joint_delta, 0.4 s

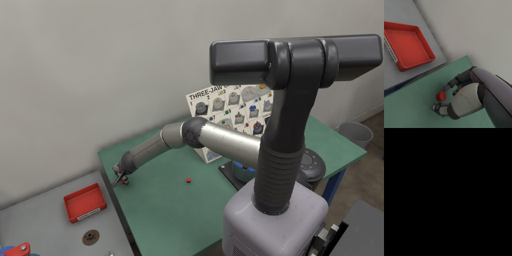R joints 97 -11 24 51 -79 -26 73, 647 47 867, 0 0 -100, 100 3 0, 18, tips 13 18 105, 13 60 106, 5 36 62, -8 34 55. Torso joints 833. Base. Camera -88 305 1721, 58 -50 -64, -69 -72 -5

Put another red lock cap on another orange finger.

R492497497492499502502501t500500500i500500500m500500500r500500500 B500500500
